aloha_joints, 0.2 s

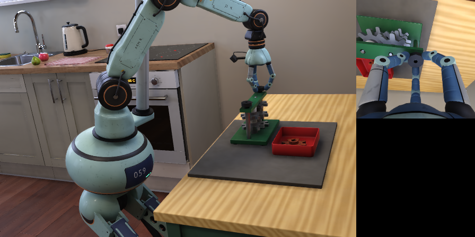R joints -51 22 90 -10 61 -24, 325 399 168, 0 0 -100, 18 98 0, 30, tips 0 -23 147, 20 12 147, -20 12 146. Torso joints 161. Base. Camera 1054 -973 587, -61 73 -31, 79 60 -12
[-0.889, 0.389, 1.564, -0.170, 1.068, -0.426, 0.21, 0.000, -0.023, 0.147, 0.020, 0.012, 0.147, -0.020, 0.012, 0.146, 0.161, 0.000, 0.000, 0.000]

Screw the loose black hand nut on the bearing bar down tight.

[-0.888, 0.389, 1.563, -0.168, 1.067, 0.089, 0.11, 0.000, -0.016, 0.145, 0.011, 0.007, 0.143, -0.014, 0.007, 0.144, 0.161, 0.000, 0.000, 0.000]
